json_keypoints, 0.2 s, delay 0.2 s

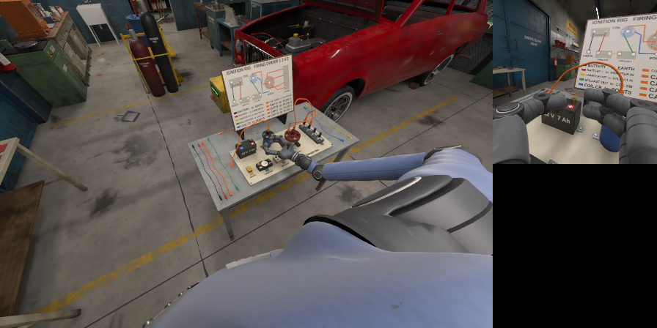R 729 -470 1006, 91 41 0, 41 -91 0, 26, tips 0 -25 159, 15 23 160, -15 23 160. Base. Camera 122 -42 1723, 56 -26 -79, -43 -90 0
{"arm": {"points": [620.0, -519.3, 1006.4, 719.8, -448.8, 1006.3, 738.7, -490.4, 1006.5], "thumb": [0.0, -25.1, 158.8], "index": [15.2, 22.9, 159.8], "middle": [-15.2, 23.3, 160.2]}, "base": [0.0, 0.0, 0.000]}

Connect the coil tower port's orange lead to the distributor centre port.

{"arm": {"points": [620.6, -519.9, 1005.8, 720.5, -449.6, 1005.7, 739.3, -491.2, 1005.8], "thumb": [0.0, -25.6, 159.3], "index": [15.2, 23.0, 159.8], "middle": [-15.2, 23.8, 160.2]}, "base": [-54.8, 80.0, -0.027]}
